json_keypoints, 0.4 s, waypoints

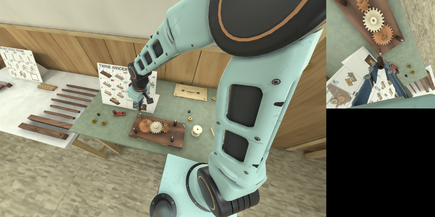R 317 398 177, 8 24 -97, -95 30 0, 21. Base. Camera -12 155 692, 55 16 -82, 27 -96 0
{"arm": {"points": [308.1, 368.2, 292.6, 337.0, 391.4, 176.6, 297.9, 403.7, 176.6]}, "base": [0.0, 0.0, 0.000]}

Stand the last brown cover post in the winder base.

{"arm": {"points": [304.1, 371.4, 237.8, 324.0, 397.8, 122.0, 304.8, 404.0, 121.9]}, "base": [0.0, 0.1, 0.000]}
